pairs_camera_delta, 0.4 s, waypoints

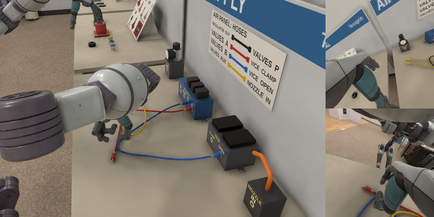R -174 116 958, 1 91 41, -100 2 -1, 13, tips 24 34 133, 26 82 135, 8 54 93. L -377 -421 1331, 2 83 56, -80 35 -49, 119, tips 21 14 152, 30 -130 154, 6 -130 154. Base. Camera 678, -1 -83 -56

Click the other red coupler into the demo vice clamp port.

R: position x=-1 y=+51 z=-4 rotation rx=+0.0 ry=+1.5 rz=+0.4 grip=+1 thumb thumb_x=+0 thumb_y=+1 thumb_z=+0 index index_x=+0 index_y=-1 index_z=+0 middle middle_x=+0 middle_y=+0 middle_z=+0 | L: position x=+0 y=+0 z=+0 | base forward=+0 left=+0 turn_left=+0.0
